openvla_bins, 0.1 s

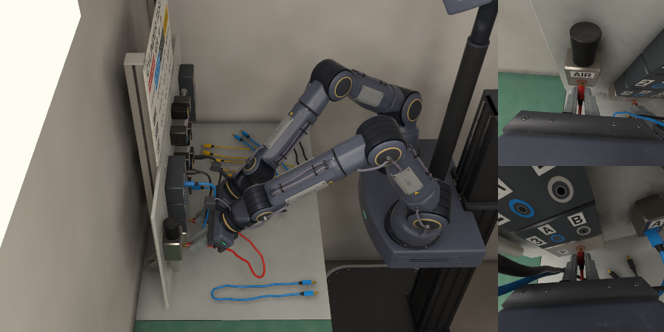R -138 146 1732, -74 60 32, 0 -47 88, 13. L -139 197 1539, -73 50 46, -1 -68 73, 12. Base. Camera 1466, 0 -71 -71

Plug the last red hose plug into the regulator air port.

126 128 128 128 128 128 1 126 128 128 128 128 128 0 128 128 128
